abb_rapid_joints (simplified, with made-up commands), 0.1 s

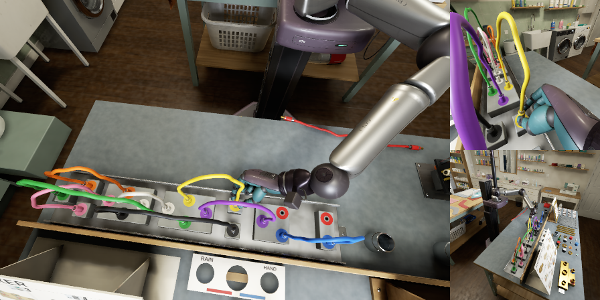R joints -36 90 -67 75 24 47 141, 639 -169 935, 50 -42 -76, -64 -77 0, 2, tips 16 35 124, 16 60 125, 6 45 63, -10 43 56, -22 42 51. Torso joints 803. Base. Camera 750 -195 1506, -41 -5 -91, -13 99 1
MoveAbsJ [-36.2,89.9,-66.5,75.1,24.5,46.5,141.2], v10, fine, tool0;
g_MoveTo 2.0;
Set_thumb [16.2,35.3,124.3];
Set_index [15.9,59.6,125.3];
Set_middle [6.4,44.9,63.0];
Set_ring [-10.0,43.2,55.8];
Set_little [-21.9,41.8,50.9];
Set_torso [802.6];
Set_base [0.0,0.0,0.0];

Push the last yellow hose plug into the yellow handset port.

MoveAbsJ [-36.1,90.1,-66.4,74.9,24.5,46.6,141.4], v30, fine, tool0;
g_MoveTo 0.0;
Set_thumb [18.9,61.5,113.2];
Set_index [20.5,33.7,113.3];
Set_middle [6.3,45.0,63.0];
Set_ring [-10.1,43.5,55.6];
Set_little [-21.5,41.8,50.8];
Set_base [0.0,-0.1,0.0];
